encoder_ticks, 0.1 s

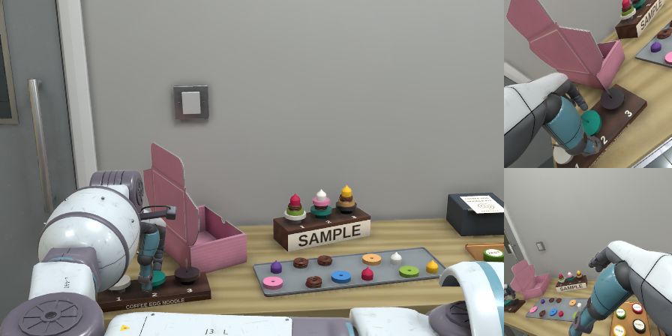R joints 93 33 -17 130 67 -81 69, 634 -31 310, 7 78 -62, 94 15 29, 119, tips 21 -14 152, 30 130 154, 6 130 155. L joints 122 97 -80 94 93 -59 -3, 635 721 48, 0 0 -100, -100 1 0, 43, tips 21 -14 153, 21 -100 155, 9 -54 85. Torso joints 274. Base. Camera -534 402 660, 95 9 -31, 8 -100 -2
3106,2425,1851,3531,2812,1121,2831,119,21,-14,152,30,130,154,6,130,155,3436,3146,1136,3120,3106,1382,2008,43,21,-14,153,21,-100,155,9,-54,85,274,0,0,2048

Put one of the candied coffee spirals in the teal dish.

3106,2425,1851,3531,2812,1121,2831,119,21,-14,152,30,130,154,6,130,155,3436,3146,1136,3120,3106,1382,2008,43,21,-15,153,21,-101,155,9,-54,92,274,0,0,2048
